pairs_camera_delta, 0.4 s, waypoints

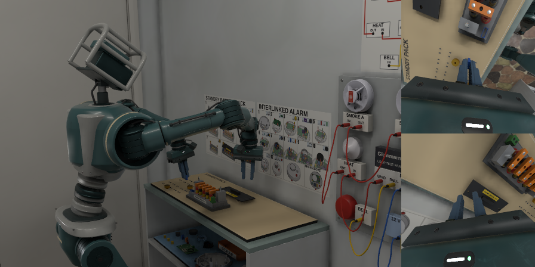R 186 168 1839, 0 97 26, -97 -6 22, 22. L -66 179 2010, 21 96 21, -79 29 -55, 5. Base. Camera 646, -3 -98 -19

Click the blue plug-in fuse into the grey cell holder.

R: position x=-31 y=+18 z=+80 rotation rx=-3.2 ry=-30.2 rz=-8.5 | L: position x=+5 y=+18 z=-66 rotation rx=+1.9 ry=+6.9 rz=-7.1 grip=-5 | base forward=+0 left=+0 turn_left=+0.0
